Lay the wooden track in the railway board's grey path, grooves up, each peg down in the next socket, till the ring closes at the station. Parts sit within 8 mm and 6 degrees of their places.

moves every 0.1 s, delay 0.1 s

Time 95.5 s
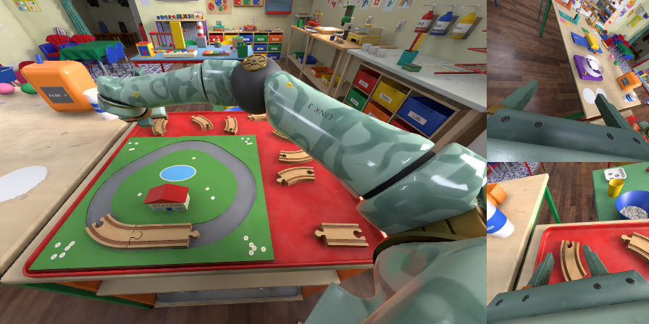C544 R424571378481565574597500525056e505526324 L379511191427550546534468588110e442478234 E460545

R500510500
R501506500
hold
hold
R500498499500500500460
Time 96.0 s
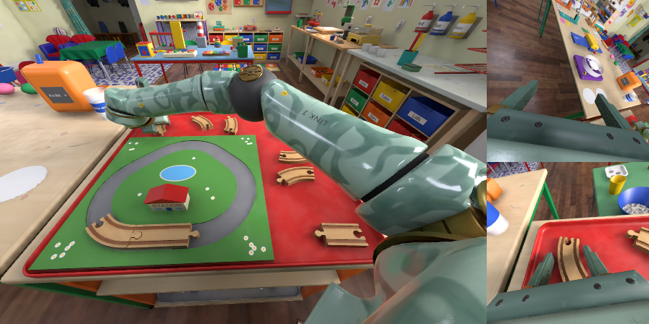C544 R424576379481564574597500525056e505529324 L379511191427550546534468588110e442478234 E460545

R500498499500500500460
R500499500500500500460
R501499500500500500490
R501498499500500500490
R500490497500500500490
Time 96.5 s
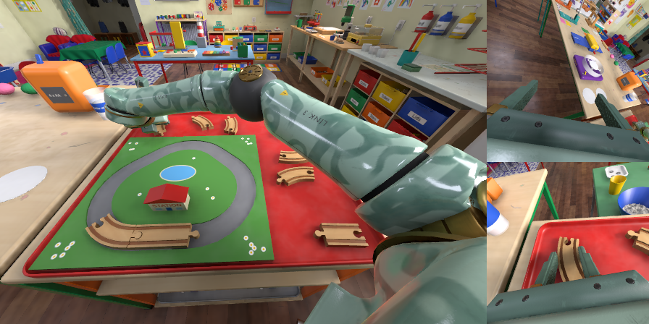C544 R424575379481564574597500525039e504529324 L379511191427550546534468588110e442478234 E460545

R500481493
R500475481500499500500
R499472468500498500500
R499475457500497500500
R499481450500497500500
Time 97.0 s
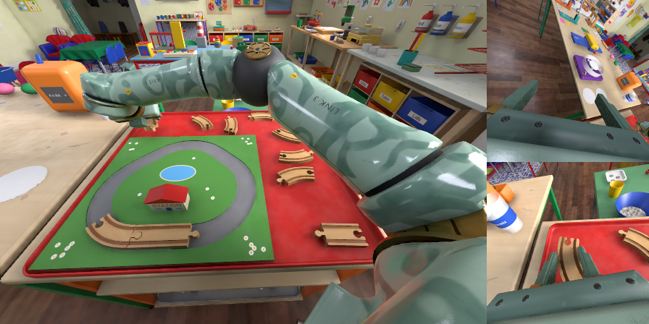C544 R423564369479564574596500527039e506521323 L379511191427550546534468588110e442478234 E460545

R499487447500497500500
R499490445500497500500
R499494444499497500500
R500497444499497500500
R499500444500497499500e489481480
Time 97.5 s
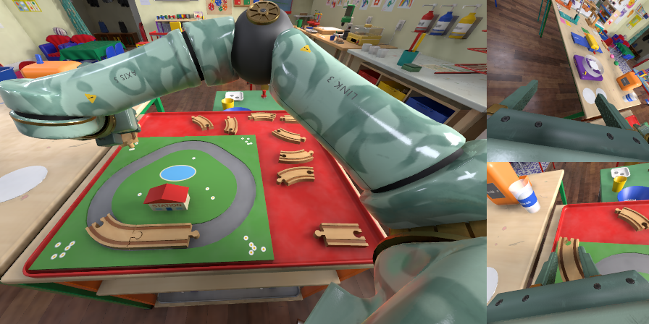C544 R423559340475564573594500533039e506511319 L379511191427550546534468588110e442479234 E460545

R499502444500497500500e484481475
R500505444500497500500
R500508445499496500500
R499511450499497499500
R500513456500498500500
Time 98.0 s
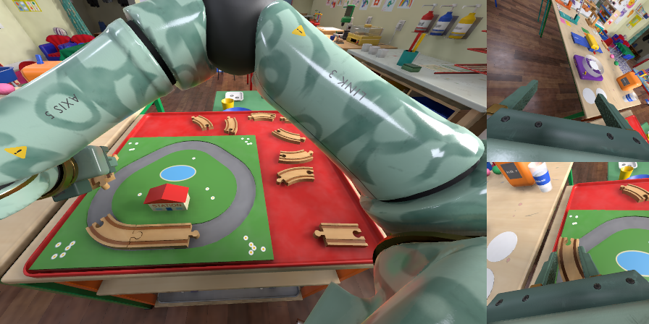C544 R422562310470564571592500539039e498504308 L379511191427550546534468588110e442479234 E460545

R500513469500498500500
R500511480
R500506491
hold
R501499500
